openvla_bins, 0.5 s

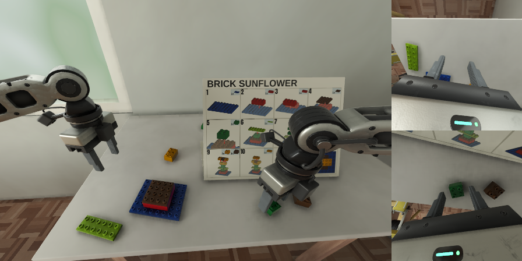R 190 170 342, 0 83 56, 90 -25 36, 56. L -252 78 398, 0 82 57, 16 -56 81, 55. Base. Camera 1109, 0 -82 -57

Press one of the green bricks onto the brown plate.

128 136 134 128 128 128 0 128 128 128 128 128 128 128 128 128 128
